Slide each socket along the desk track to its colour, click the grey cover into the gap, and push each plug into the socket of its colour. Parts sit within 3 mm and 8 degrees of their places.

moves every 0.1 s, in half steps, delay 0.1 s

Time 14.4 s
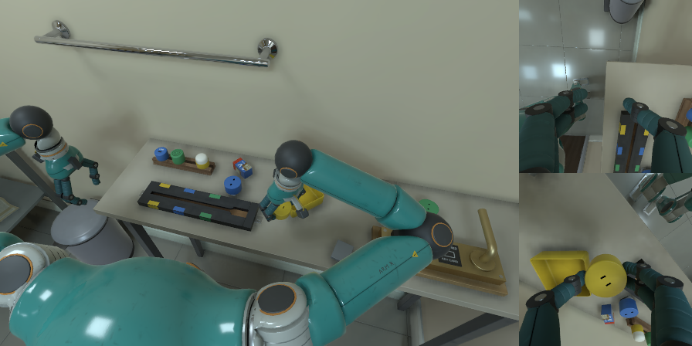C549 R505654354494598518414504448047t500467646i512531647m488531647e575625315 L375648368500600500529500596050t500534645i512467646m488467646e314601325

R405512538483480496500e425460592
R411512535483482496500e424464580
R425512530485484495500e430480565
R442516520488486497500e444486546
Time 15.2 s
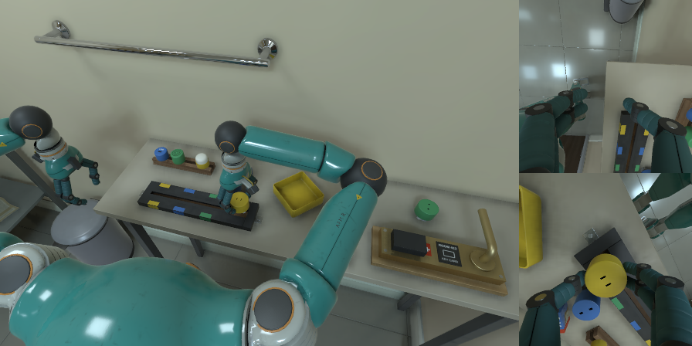C549 R479661363499600499427498432047t500467646i512531646m488531646e550616343 L375648368500600500529500596050t500534645i512467646m488467646e314601325

R500500500500500502500
hold
hold
R500502498502498500500
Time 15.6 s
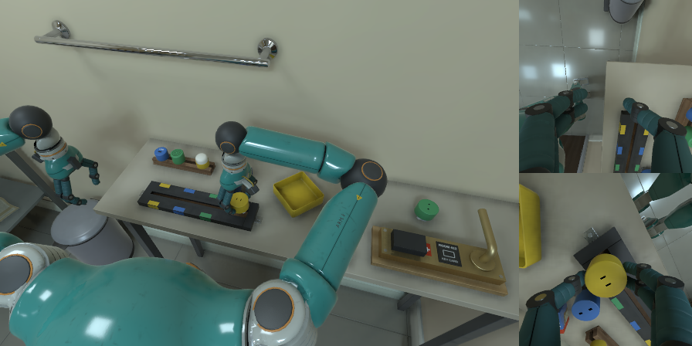C549 R478661363498600499427498431047t500467646i512531646m488531646e550616343 L375648368500600500529500596050t500534645i512467646m488467646e314601325

R497504494
R495506492502498498500
R495506494504498498500
R496504498
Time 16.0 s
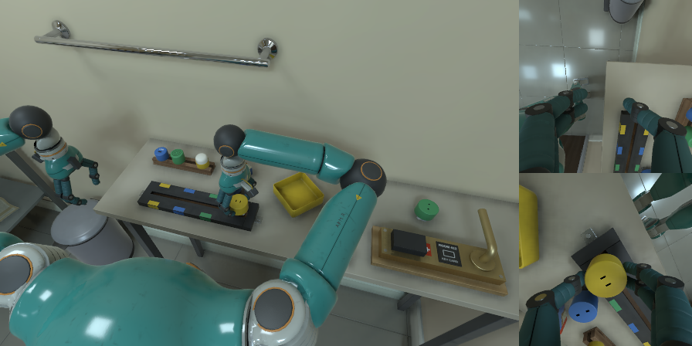C549 R478662362499600500428500430047t500467646i512531646m488531646e550616343 L375648368500600500529500596050t500534645i512467646m488467646e314601325

hold
R500500500
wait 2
R500504498
R500508498
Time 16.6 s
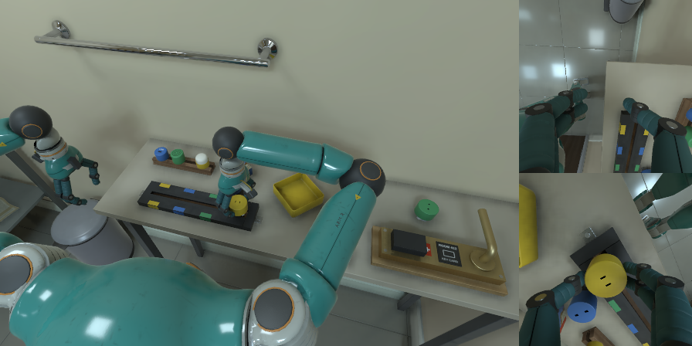C549 R478662362499600501428500430047t500467646i512531646m488531646e550616344 L375648368500600500529500596050t500534645i512467646m488467646e314601325

R500512500
R500512500
R500518500500498498500
R500520500
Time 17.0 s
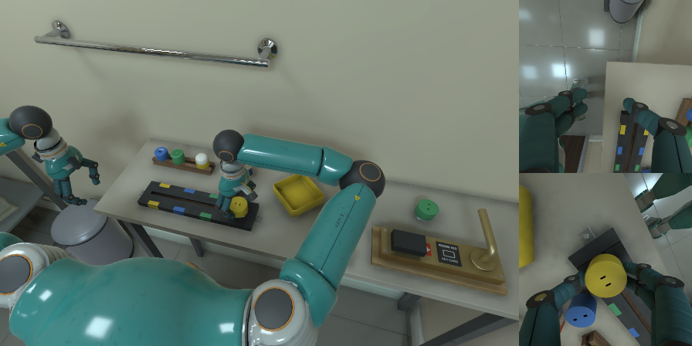C549 R478665362499600501428500430047t500467646i512531646m488531646e550618344 L375648368500600500529500596050t500534645i512467646m488467646e314601325

R500514500500500500500
hold
hold
hold
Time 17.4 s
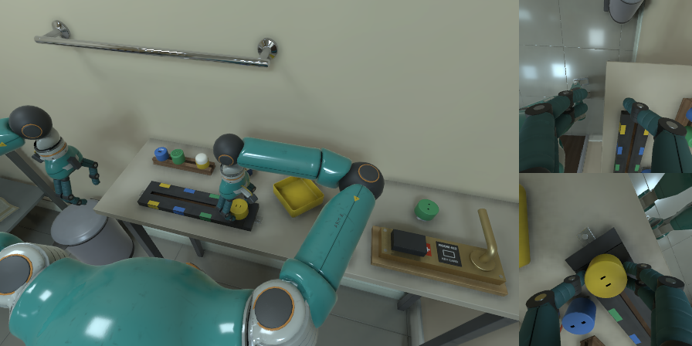C549 R478667362500600501429501430047t500467646i512531646m488531646e550619344 L375648368500600500529500596050t500534645i512467646m488467646e314601325

hold
R494502503t500514497i500490499m500490498
R486502503t500515496i500489498
R477502506m500489498
R469502509
R453502515
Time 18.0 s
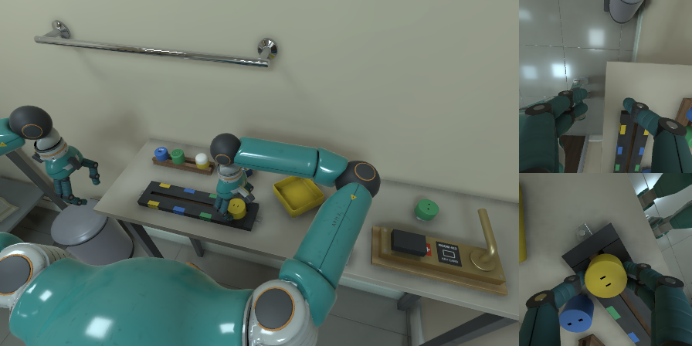C549 R475667363500600501429501430046t500468646i512531646m488531646e548619346 L375648368500600500529500596050t500534645i512467646m488467646e314601325

R438502518
R428502521
R422502524
R422502524e424494528
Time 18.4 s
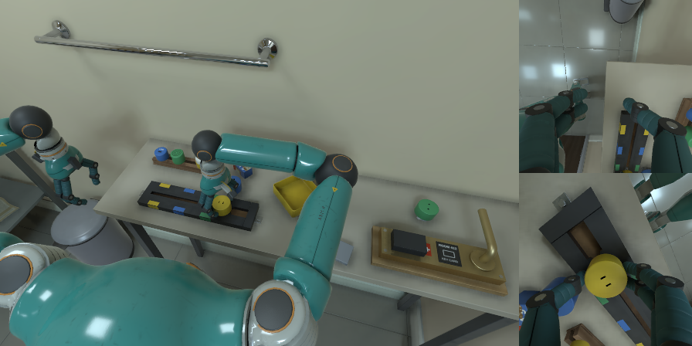C549 R463667366500600501429501430046t500468645i512531646m488531646e536619352 L375648368500600500529500596050t500534645i512467646m488467646e314601325

R422502522e428490521
R422502522
R422502524
R424502524
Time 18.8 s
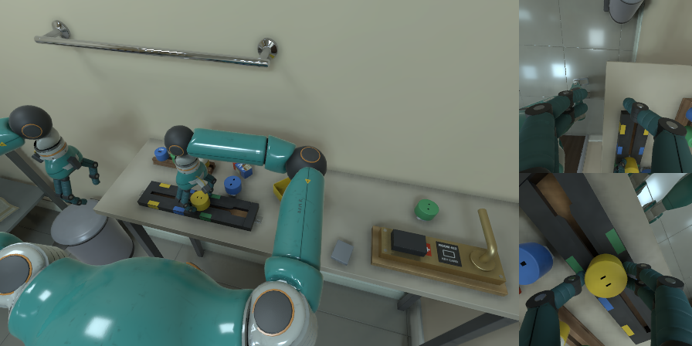C549 R446667371500600501429501430046t500468645i512531646m488531646e520618357 L375648368500600500529500596050t500534645i512467646m488467646e314600325

R424502522
R422502522
R424502522
R426502522
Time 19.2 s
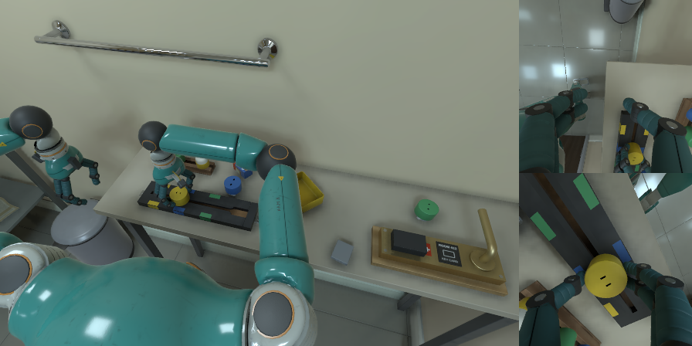C549 R428667377500600501429501430046t500468645i512531646m488531646e498617359 L375648368500600500529500596050t500534645i512467646m488467646e314601325

R430502521
R446502518
R463502512
R481502506
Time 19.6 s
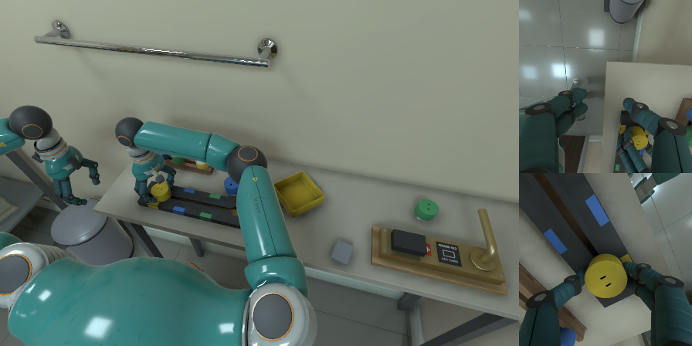C549 R415667381500600501429501430046t500468645i512531646m488531646e485617357 L375648368500600500529500596050t500534645i512467646m488467646e314601325

hold
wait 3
R500502500
R502502500
hold
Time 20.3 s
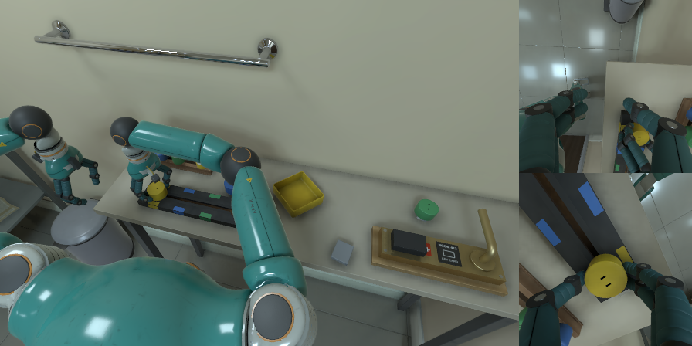C549 R413667381500600502429501430046t500468645i512531646m488531646e484617357 L375648368500600500529500596050t500534645i512467646m488467646e314601325

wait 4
R504502500
R506502499
hold
hold
R504502500
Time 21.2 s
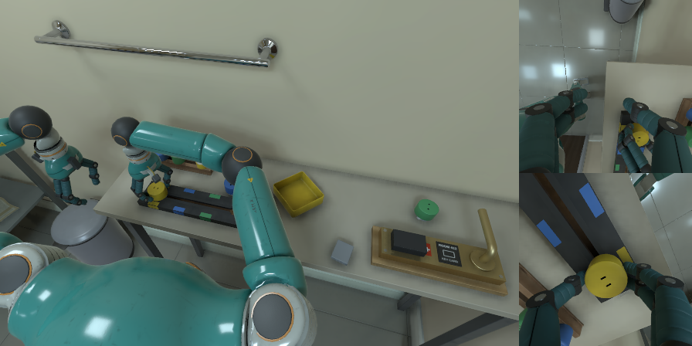C549 R414667381500600502429501430046t500468645i512531646m488531646e485617357 L375648368500600500529500596050t500534645i512467646m488467646e314601325

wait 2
Rt500511498i500492499m500492499
Rt500504500i500497500m500497500
Rt500499500i500501500m500501500
Rt500498500i500502500m500502500
Rt500497500i500503500m500503500
Rt500496500i500504500m500504500
Rt500495500i500505500m500506500
Rt500497500i500503500m500504500
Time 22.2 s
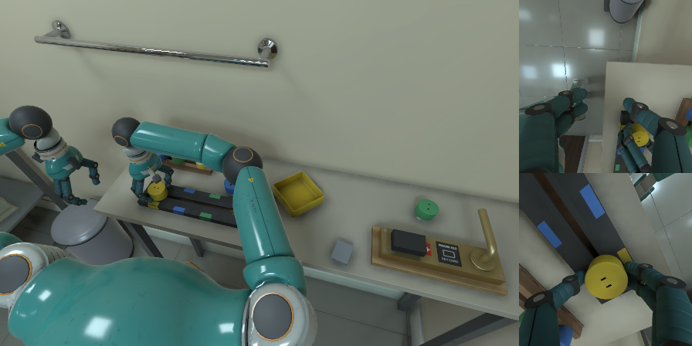C549 R414668381500600502429501430054t500464646i512535647m488535647e485617357 L375648368500600500529500596050t500534645i512467646m488467646e314601325

hold
hold
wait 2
R500486500
R502468500t500498500i500501500m500501500e502476498
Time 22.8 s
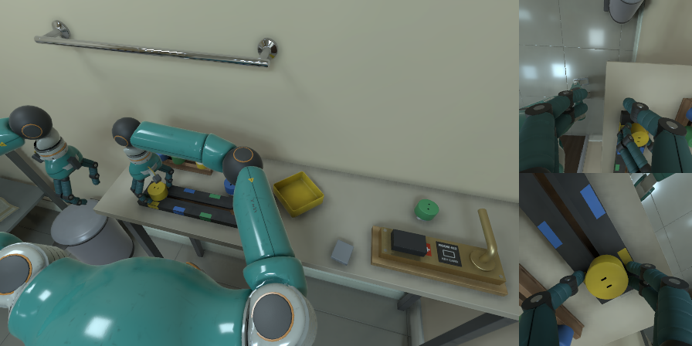C549 R414667381500600502429501430059t500462646i512537646m488538647e485617357 L375648368500600500529500596050t500534645i512467646m488467646e314601325

R510450499500506500500e510464497
R526442499500514500500t500499500
R555454502498526500500i500501500
R583478506498538500500
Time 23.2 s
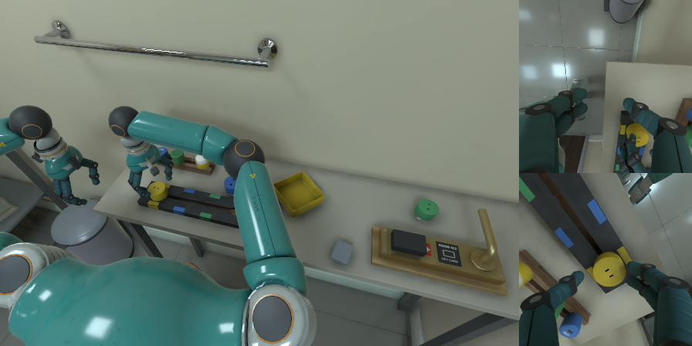C549 R417658381500600502425501434061t500460646i512538646m488538647e488611357 L375648368500600500529500596050t500534645i512467646m488467646e314601325

R600492510498546500500
R605498509498550500500
R607500509498550500500e600500494
R607500509498550498500
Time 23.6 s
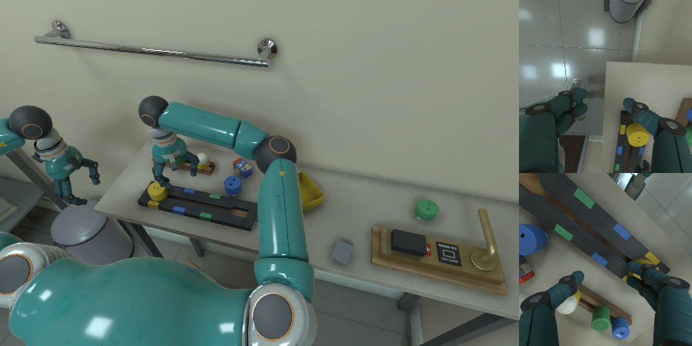C549 R437655383500600501408500462061t500460646i512538646m488538647e507611358 L375648368500600500529500596050t500534645i512467646m488467646e314601325

R608500511500550498500
R604502509500550500500
R589502509498546500500
R571502507498538500500
